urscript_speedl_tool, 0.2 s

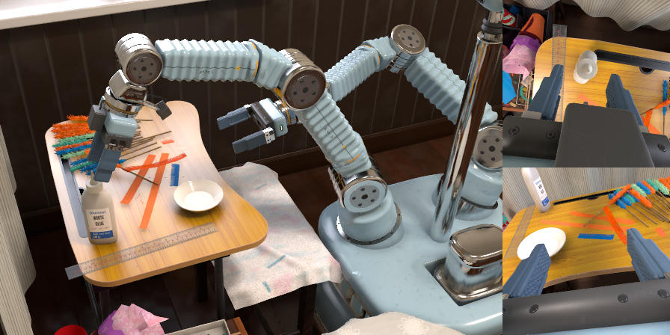R -36 805 1199, -91 22 -36, -37 0 93, 94. L -274 705 941, -39 91 -16, -37 0 93, 55. Camera 894, 1 60 80, 100 -1 0

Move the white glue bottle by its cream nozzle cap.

speedl(in_tool([0.000, 0.000, 0.000, 0.00, 0.00, 0.00]), a=5) # right
rq_move(0) # right
speedl(in_tool([0.001, 0.001, 0.104, 0.00, 0.00, 0.00]), a=5) # left
rq_move(114) # left
